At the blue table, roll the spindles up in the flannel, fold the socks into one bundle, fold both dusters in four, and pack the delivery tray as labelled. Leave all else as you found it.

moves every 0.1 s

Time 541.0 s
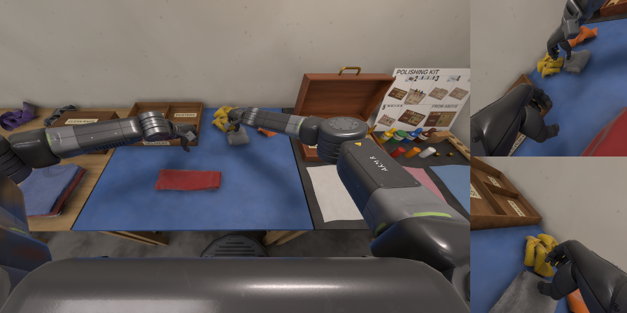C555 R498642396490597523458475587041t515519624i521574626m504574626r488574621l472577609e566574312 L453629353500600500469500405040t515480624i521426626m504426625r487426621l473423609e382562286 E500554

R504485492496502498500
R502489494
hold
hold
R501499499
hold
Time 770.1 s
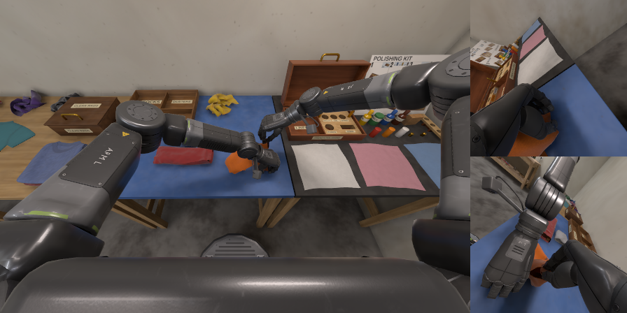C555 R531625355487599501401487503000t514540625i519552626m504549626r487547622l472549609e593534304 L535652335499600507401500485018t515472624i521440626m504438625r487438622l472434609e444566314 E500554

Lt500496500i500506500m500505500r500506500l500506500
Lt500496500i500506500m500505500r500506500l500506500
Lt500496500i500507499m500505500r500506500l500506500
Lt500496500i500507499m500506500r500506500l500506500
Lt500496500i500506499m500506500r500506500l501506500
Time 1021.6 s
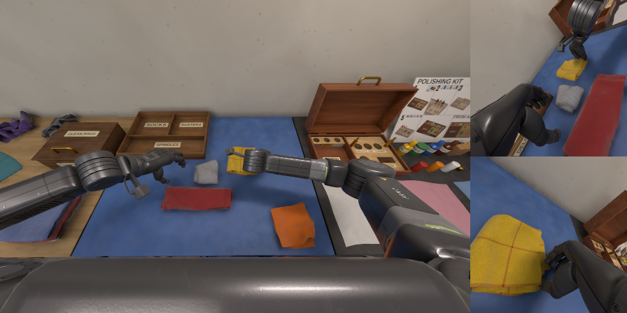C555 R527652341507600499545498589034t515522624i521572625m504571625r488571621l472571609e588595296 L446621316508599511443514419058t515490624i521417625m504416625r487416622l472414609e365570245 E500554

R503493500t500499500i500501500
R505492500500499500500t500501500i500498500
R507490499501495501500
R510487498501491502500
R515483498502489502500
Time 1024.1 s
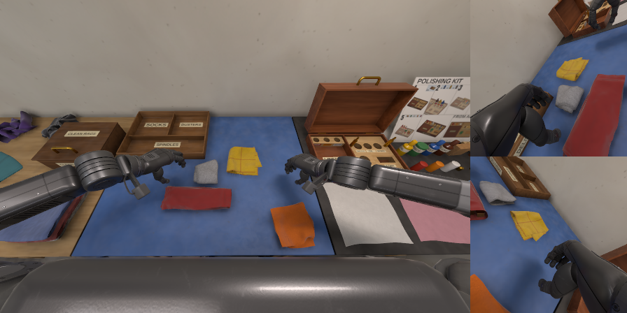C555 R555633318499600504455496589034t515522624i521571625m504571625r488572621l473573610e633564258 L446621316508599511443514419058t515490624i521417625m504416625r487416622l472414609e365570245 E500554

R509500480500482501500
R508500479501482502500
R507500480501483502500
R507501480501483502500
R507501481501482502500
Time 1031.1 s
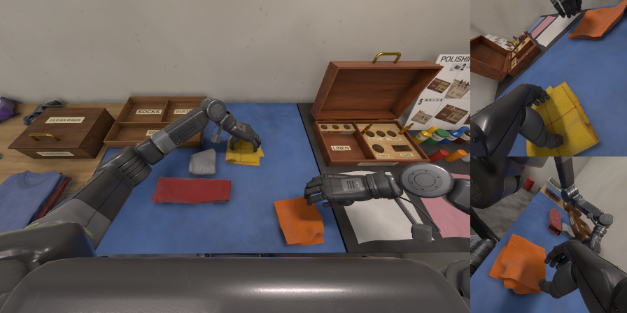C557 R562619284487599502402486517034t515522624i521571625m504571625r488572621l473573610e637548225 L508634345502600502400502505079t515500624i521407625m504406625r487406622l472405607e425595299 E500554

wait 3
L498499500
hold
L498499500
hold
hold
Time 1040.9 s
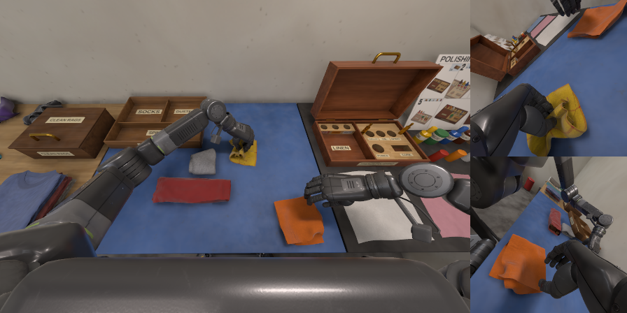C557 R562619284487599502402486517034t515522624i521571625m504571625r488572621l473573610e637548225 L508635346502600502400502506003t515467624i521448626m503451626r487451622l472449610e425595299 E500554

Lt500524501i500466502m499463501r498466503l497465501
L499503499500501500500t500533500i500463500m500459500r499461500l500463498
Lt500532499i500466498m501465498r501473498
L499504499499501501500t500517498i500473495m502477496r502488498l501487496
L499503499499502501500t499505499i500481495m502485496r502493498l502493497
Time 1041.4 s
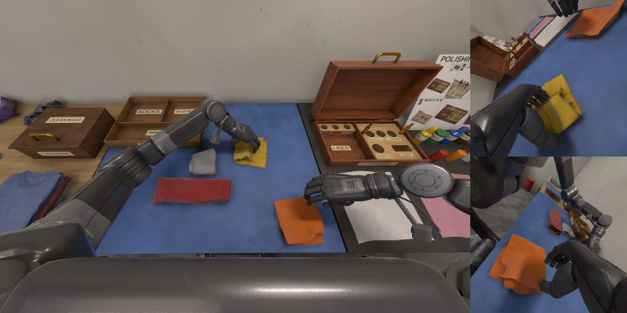C557 R562619284487599502402486517034t515522624i521571625m504571625r488572621l473573610e637548225 L508636345502600502400502508082t515501624i521404624m504404624r487410623l470409609e425595299 E500554

Li500488497
L499500499500501500500i500495499m501495499r500496499l502499500
L499500499500501500500i500507503m500499501
L499501499500501500500i500510503m500502501l500501500
L499502499500501500500i500510503m499504502l500499500
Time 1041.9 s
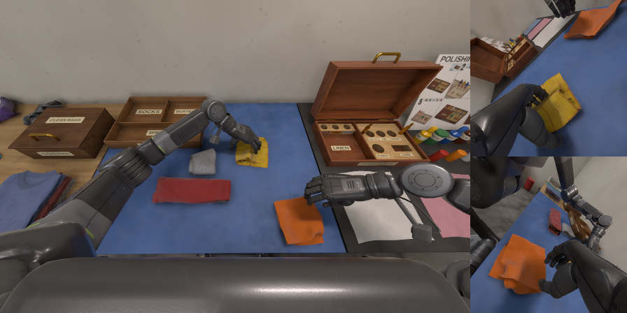C557 R562619284487599502402487517034t515522624i521571625m504571625r488572621l473573610e637548225 L508636345502600502400502510086t514500624i521401624m505399623r488406621l473408608e426595299 E500554

L499502500500502500500i500508502m499505502
Lt501499500i500508501m499505502
L498503500500501501500i501508501m500505501
L497503499500501501500i501507501m500505501
L497503499500501501500i501506501m500505501
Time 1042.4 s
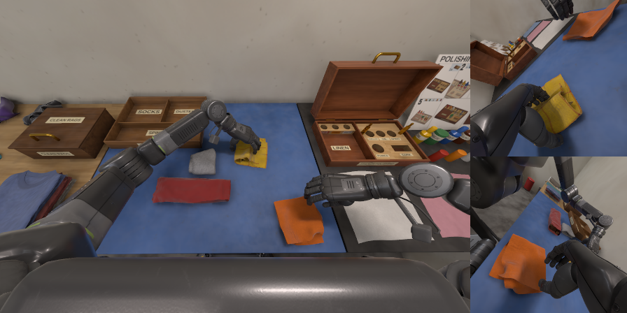C557 R562619284487599502402486517034t515522624i521571625m504571625r488572621l473573610e637548225 L508636345503600502401503512079t515500624i521407625m504405625r488406621l473407608e426595299 E500554

L497503499500501501500
hold
L497504499500501502500m499503501
L497504499500502502500i501503500
L497503499i501502500
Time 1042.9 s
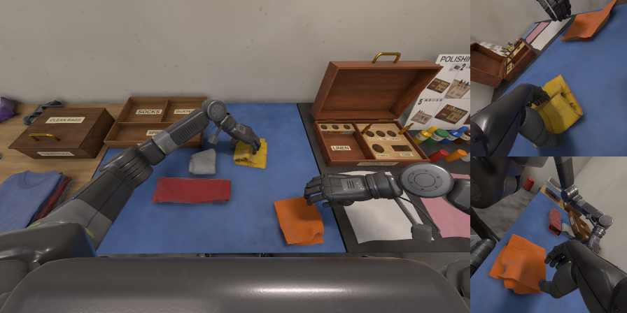C557 R562619284487599502402486517034t515522624i521571625m504571625r488572621l473573610e637548225 L508635344504600502401503514077t515499624i521409626m503407626r488406621l473407608e426595299 E500554

L497503499499501502500
L497503500499501502500i501501500
L497504499500502501500i501500500m501502500
L497503499
L498503499499501502500i500499500
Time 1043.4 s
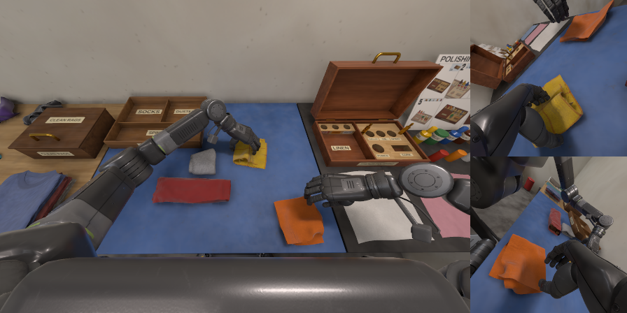C557 R562619284487599502402486517034t515522624i521571625m504571625r488572621l473573610e637548225 L508635344504600502401503516077t515499624i521409625m504407625r488406621l473407608e426595299 E500554

L498503499499501502500
hold
L498503499500501501500i500498500
Lm501501500
L498502499
Li500498500
hold
Li500498500m501500501
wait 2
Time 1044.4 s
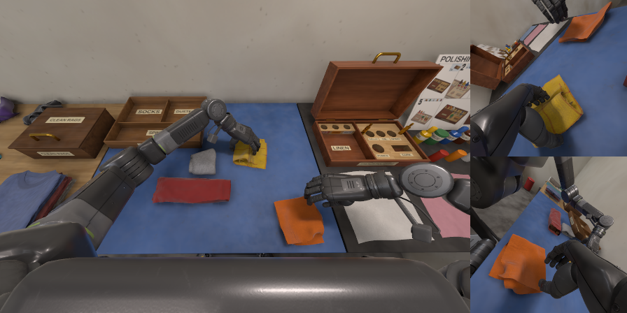C557 R562619284487599502402487517034t515522624i521571625m504571625r488572621l473573610e637548225 L508635344503600502402503517078t515499624i521407626m504407625r488406621l473407608e426595299 E500554

L497498500
L496493500
L497489500
L498485500
L500483500500499499500i500501500m499500499
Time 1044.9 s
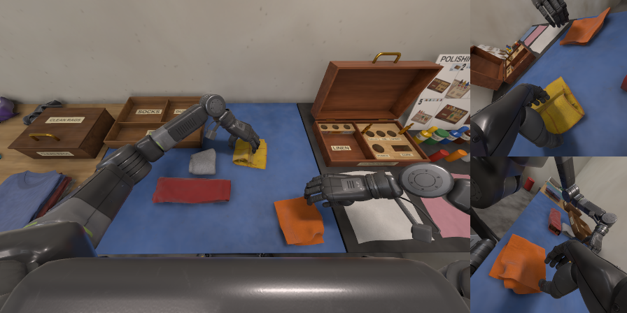C557 R562619284487599502402487517034t515522624i521571625m504571625r488572621l473573610e637548225 L507631344503600502402502517078t515499624i521406625m505407626r488406621l473407608e425593300 E500554

L502481499500497498500
L503480499499496498500
L504479499499497498500m500499500
L503487499500498498500
L501495499500499499500
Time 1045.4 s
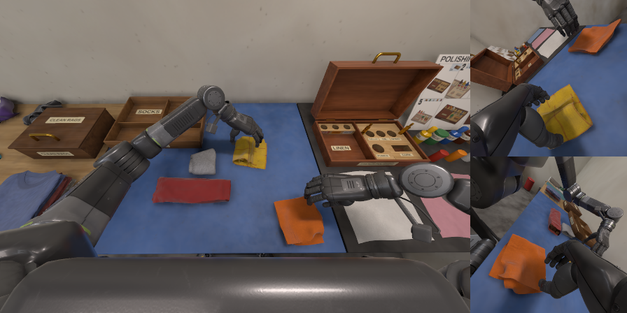C557 R562619284487599502402486517034t515522624i521571625m504571625r488572621l473573610e637548225 L509622344506600501401506512078t515499624i521407625m504407625r488406621l473407608e425591301 E500554

hold
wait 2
L501501499500501499500t500493500i500505500m500506500r500506500l500506502
L502502499t500487500i500511500m500511500r500512500l500512502
L502503498500501498500t500486500i500511500m500512500r500512500l500513501
L501504498500501498500t500488500i500511500m500512500r500512500l500509499
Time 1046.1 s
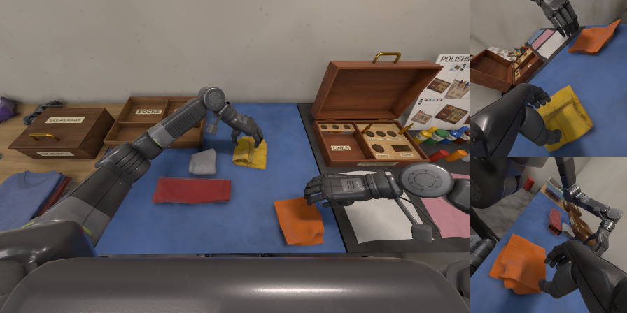C557 R562619284487599502402486517034t515522624i521571625m504571625r488572621l473573610e637548225 L510623343507600501401507513058t515489624i521416626m504416625r488416621l473418610e425592301 E500554

L501505499500501498500t500498500i500501500m500501500r500505500l499500499
L501505499500501499500t500492500i500504500m500502500r500505500l499500500
L501505499500501499500t500499500i500504500m500504500l500501500
L500506499500501498500t500497500i500503500m500503500
L499507500t500490498i500508499m500505499
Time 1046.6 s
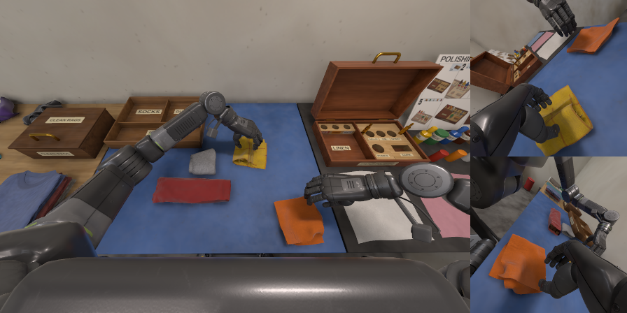C557 R562619284487599502402486517034t515522624i521571625m504571625r488572621l473573610e637548225 L511626343510599500402510515044t515482624i521423626m504423625r488423621l473422609e426594300 E500554

L498507500t500499500i500502500m500501500
L499507500t500493499i500505499m500503499
L499508500t500506501i500498500m500500501
L499509500
L499510499
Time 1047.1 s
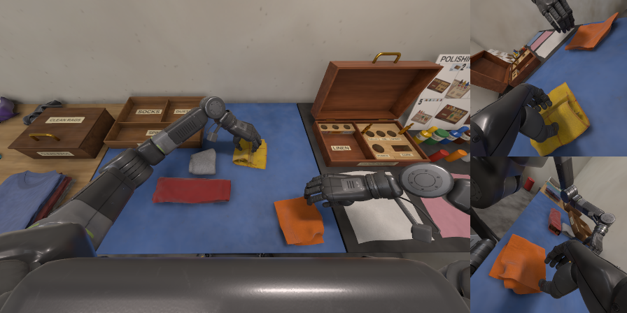C557 R562619284487599502402486517034t515522624i521571625m504571625r488572621l473573610e637548225 L511631343511599500402510515039t515480624i521426625m504425626r488424621l473422609e426596298 E500554

L499511499
L499510500
L499506500
hold
Lt499500500
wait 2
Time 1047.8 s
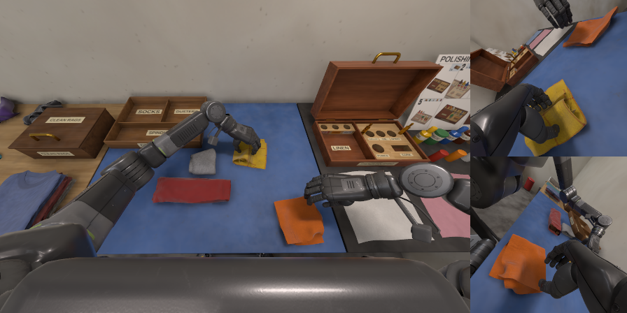C557 R562619284487599502402486517034t515522624i521571625m504571625r488572621l473573610e637548225 L511635343510599501402510515042t515482624i521425625m504425626r488424621l473422609e426597298 E500554

L500503500499501502500t499507500i500494500m500494499r500495500l500495500
L501504499499501503500t499514500i500489500m500489499r500489500l500489500
L502504499500501503500t500522500i500484501m500484500r500485500l500488499
L501504500t500524499i500487500m500488500r500488500l500491499
L500504500t501521498i500493500m500493500
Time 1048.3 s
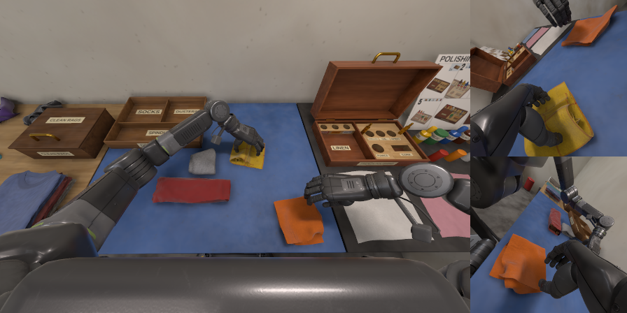C557 R562619284487599502402486517034t515522624i521571625m504571625r488572621l473573610e637548225 L512635343506600501402506517073t514497625i521410626m504410625r487409622l473409608e428596299 E500554

L499504499t501514498l500498499
L500503499500501500500l500498499
L501502499t501500500r500501500l500499500
L501502499499501500500t501488502i500503500m500502500r500506500l500503501
L502502499t501480503i500507501m500504500
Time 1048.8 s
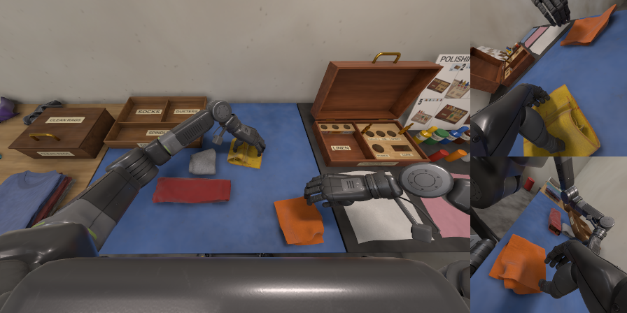C557 R562619284487599502402486517034t515522624i521571625m504571625r488572621l473573610e637548225 L513635342505600500402505518083t515507623i521409625m504408625r487410622l473409608e430596300 E500554

L503502499500501500500t501475503i500509501m500505500
L504502498t501480501i500506500r500502500l500502501
L504503498t501489501i500502500r500502500l500502501
L504504499499501499500t501496500m500501500r500503500l500504500
Li500500499m500503500r500505500l500506500
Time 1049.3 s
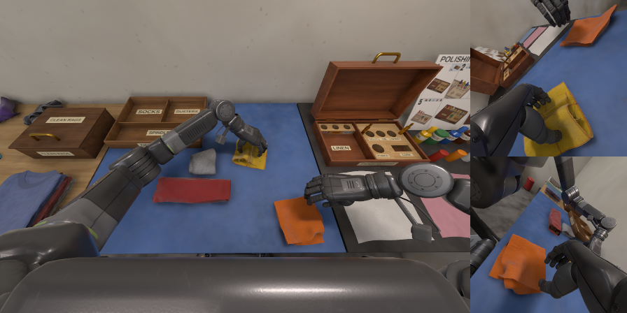C557 R562619284487599502402486517034t515522624i521571625m504571625r488572621l473573610e637548225 L515635342504600501402504519065t515493625i521415626m504413625r488415622l473414610e432595300 E500554

L500503499t500507499i500492499m500494500r500492500l499493498
Lt500508498m500494500l500492499
Lt500508499
L498503500t500507499l500498499
R498499500
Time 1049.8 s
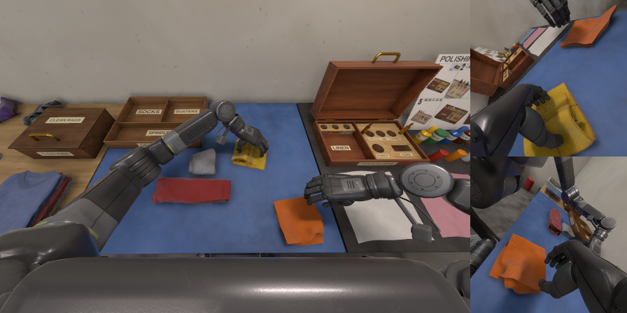C557 R562619284487599502402486517034t515522624i521571625m504571625r488572621l473573610e637548225 L516635342504600500402504520077t515500624i521408625m504408625r487407622l473407608e432596300 E500554

hold
Lt501503500
L498501500t501504500i500497500m500497500r500498500l500499500
L498494500t501506500i500496500m500496500r500496500l500498499
L497485501l500497499
L497482501t501502500r500498500
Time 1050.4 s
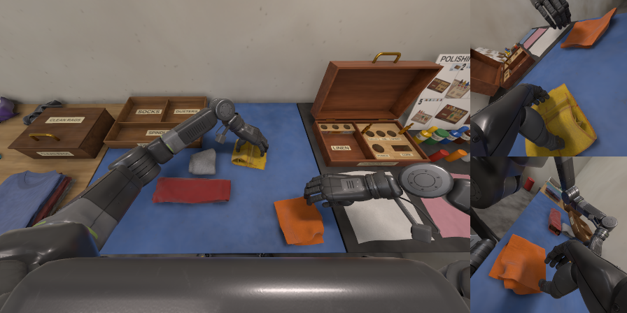C557 R562619284487599502402486517034t515522624i521571625m504571625r488572621l473573610e637548225 L515633341504600500402504519088t515506624i521404625m504404625r487403622l473406607e431595300 E500554

L496485500t500497500
L489491501500499500500
L481495503500498500500
L478497504500497500500t500499500
L479499505500497500500
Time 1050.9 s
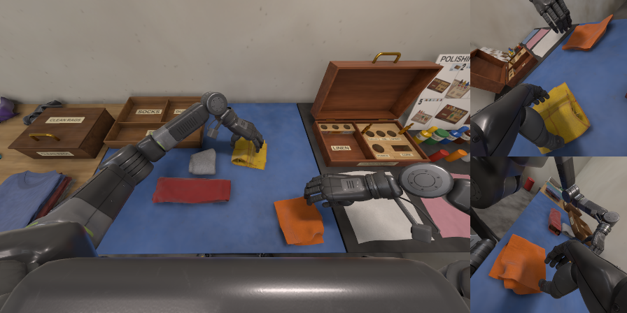C557 R562619284487599502402486517034t515522624i521571625m504571625r488572621l473573610e637548225 L509628343504600500401504517085t515503624i521404625m504404625r487403622l472403606e426594300 E500554

L487501503
L495503501
L499506500
L500509499
L501513499e499503499
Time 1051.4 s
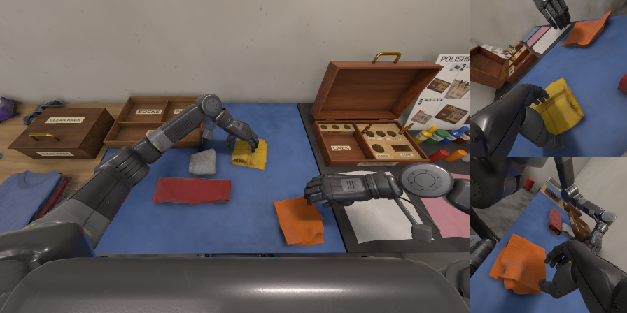C557 R562619284487599502402486517034t515522624i521571625m504571625r488572621l473573610e637548225 L505631343504600500401504515085t515503624i521404625m504404625r487403622l472403606e424595299 E500554

L501514500
L500508500
L499502500
hold
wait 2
L500500499501500500500
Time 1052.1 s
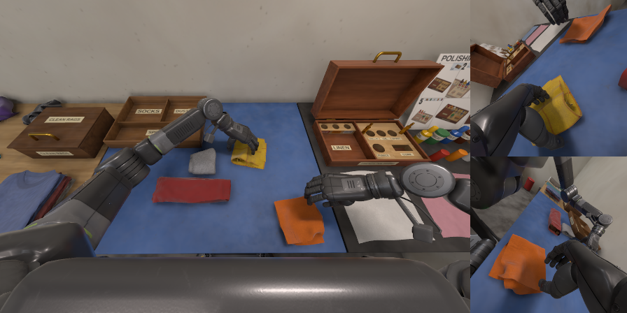C557 R562619284487599502402486517034t515522624i521571625m504571625r488572621l473573610e637547225 L506634343504600500401504515085t515503624i521404625m504404625r487403622l472403606e424595299 E500554

L500501499
L500502499501500501500
hold
L500500500
hold
hold
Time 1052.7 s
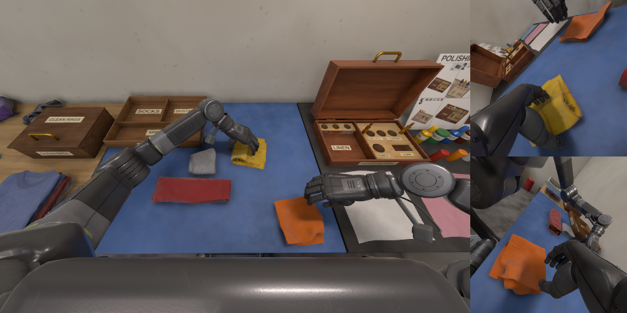C557 R562619284487599502402487517034t515522624i521571625m504571625r488572621l473573610e637547225 L506635343504600502401503516085t515503624i521404625m504404625r487403622l472403606e424595298 E500554

L500500499t500492500i500507500m500506500r500505500l500505502
L502501499499500500500t500486500i500512500m500511500r500511500l500510503
L503501499t500486500i500513500m500512500r500512500l500510503
L502500500t500486500i500513500m500512500r500512500l500509501
L502501500t500488500i500513500m500512500r500512500l500511500
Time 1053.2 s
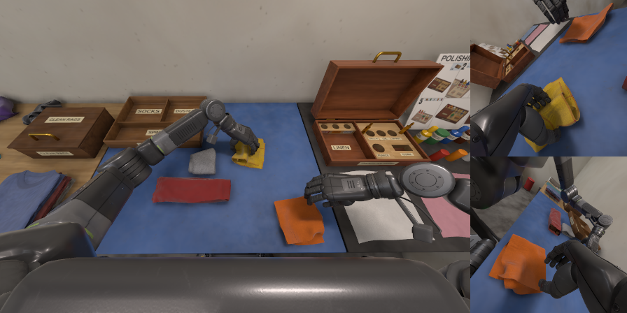C557 R562619284487599502402486517034t515522624i521571625m504571625r488572621l473573610e637547225 L508635343504600501401504516055t515488624i521418625m504417625r487417622l473415609e425595299 E500554

L502501500t500497500i500502500m500501500r500505500l500505500
L502501499t500490499i500506500m500502500r500504500l500504500
L502501499t501482497i500509499m500503499r500503500l500503500
L503501499500500500500t501480497i500511499m500505499
L503501500t501484497i500511499m500506500r500505500l500505500
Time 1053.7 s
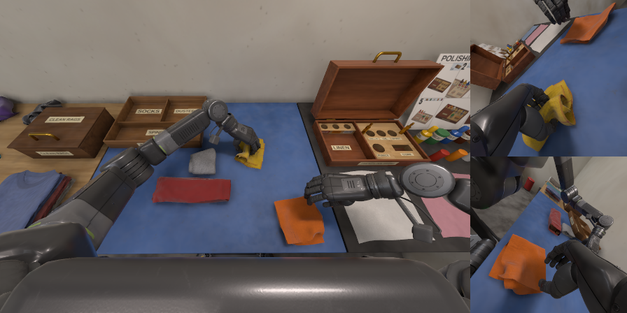C557 R562619284487599502402486517034t515522624i521571625m504571625r488572621l473573610e637547225 L510635343504600501401504515027t516468622i521428625m504424624r488425622l473423609e426595299 E500554

L503501500i500509499m500506500r500506500l500506500
L502501499500500500500t500499500i500505499m500505500r500507500l500507500
L502501499t500503502i500503500r500506500l500506500
L502501499500500499500t499505502i500501500r500505500l500504500
L502501499t500505502i500500501m500501501l500503500
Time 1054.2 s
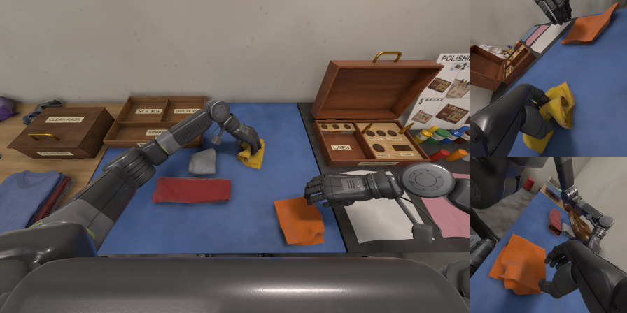C557 R562619284487599502402487517034t515522624i521571625m504571625r488572621l473573610e637547225 L512635342505600501401505515021t516468623i521434624m504430624r488434622l473432609e428596299 E500554

L502501499t500504501r500502500
Lt500503501r500502500l500502500
L500501500l500502500
Lt500502501r500502500
Lm500501500
Ll500501500
hold
Lt499500500i500500501m500501500
L501502500500500499500t500495499i500502500m500502500
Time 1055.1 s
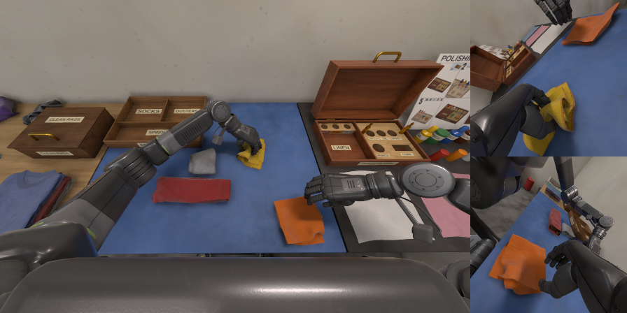C557 R562619284487599502402486517034t515522624i521571625m504571625r488572621l473573610e637547225 L513635342505600501401505515023t516471624i521434625m504432625r488437622l473435609e428596299 E500554

L503503500499500498500t500491498i500505499m500503499r500501500l500501500
L503503499499500498500t501490498m500503500
L502502499t501492498i500504499r500502500l500502500
L502502499500500498500m500502500
L502502499t501494498m500502499r500502500l500502500
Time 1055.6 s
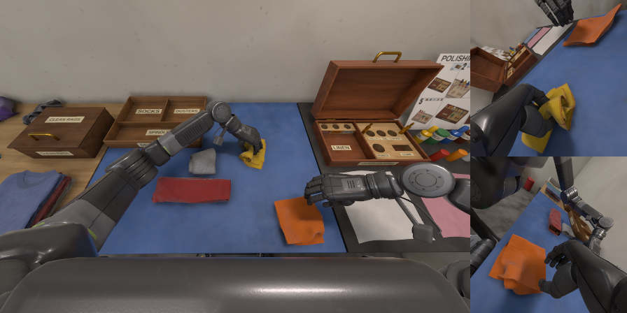C557 R562619284487599502402486517034t515522624i521571625m504571625r488572621l473573610e637547225 L514635342508600500402508515013t515464623i521438624m504435625r488439622l473437609e429597299 E500554

L502502499500500498500i500503500
L502502499499500498500
L502501499499500498500m500501500
L501501499500500498500r500501500
Lt500495499m500501500
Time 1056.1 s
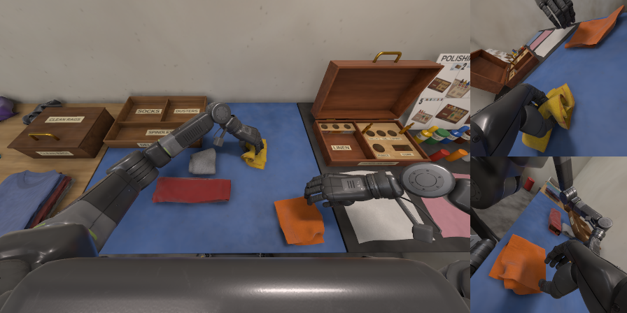C557 R562619284487599502402486517034t515522624i521571625m504571625r488572621l473573610e637547225 L516635342512599500402512515010t515463622i521439625m504437624r488440622l473438609e429598298 E500554

Li500503499m500501500l500501500
Lr500501500
Lt501495499m500501500r500502500
Li500504499m500502500l500501500
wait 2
L500502500t501494499l500501500
Lr500502499
Li499504499m500502500
L499502500l500501500
Li499505499r500502500
Lt501494498i500505499m500502499
Ll499501500
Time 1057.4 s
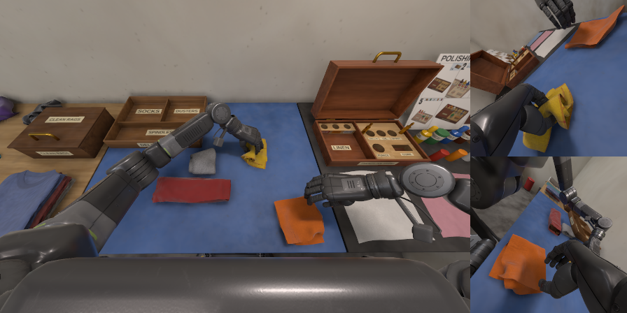C557 R562619284487599502402486517034t515522624i521571625m504571625r488572621l473573610e637547225 L516635342512599500402512515007t516462623i521440625m504439625r487442622l473441609e429598298 E500554

L499501500
L499498500m500502500r500502499
L499494500
L499491500t500494498
L499490500t500494498i500504499l500501500
L499490500m500501500
